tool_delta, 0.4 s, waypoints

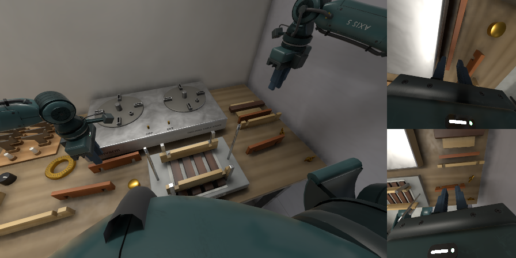R 279 279 454, 0 100 0, 90 0 44, 18. L -317 431 266, 0 100 0, 33 0 -94, 26. Base. Head -18 48. Camera 1316, 0 74 67, 100 0 0

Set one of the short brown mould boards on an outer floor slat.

R500500500500500500500 L500500554500500499500
